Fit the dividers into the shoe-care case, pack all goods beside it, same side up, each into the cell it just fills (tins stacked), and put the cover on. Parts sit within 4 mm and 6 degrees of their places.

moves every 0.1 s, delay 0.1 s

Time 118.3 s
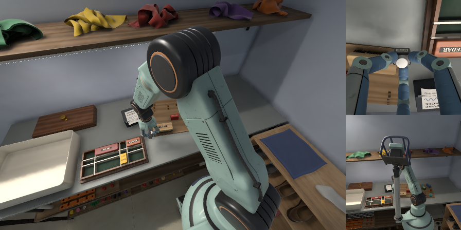C553 R464660340501600500403501523019t500480647i516509647m487508646e503528303 E482553

R445501470
R446500470499499501500
R448500472499499501500
R460500478
R473500485500499501500
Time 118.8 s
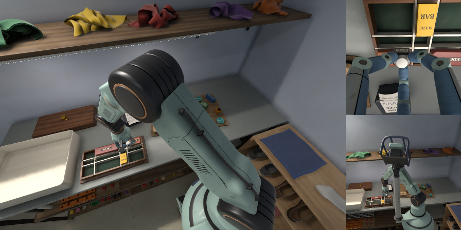C553 R434660323501600500402501521019t500480647i516509647m487508646e488535295 E482553

R487500493
hold
hold
hold
R499504500497497499500
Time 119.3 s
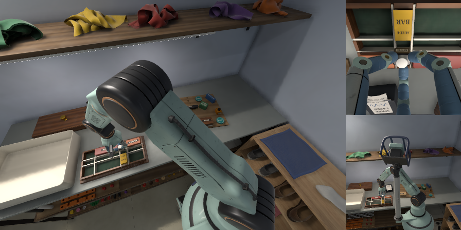C553 R427660319500600500402500520019t500480647i516509647m487508646e484537292 E481553

R499508500494495499500
R499512501494496499500
R499513501496497499500
R499508501
R500503500
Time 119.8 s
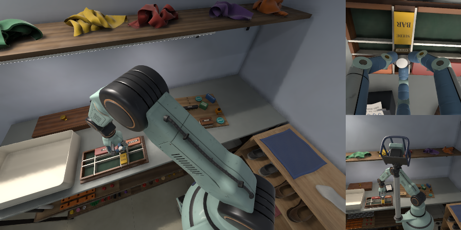C553 R426664319502600492401503514019t500480647i516509647m487508646e482542295 E481553

hold
hold
R500500500500499500500
R500501500
R500502500
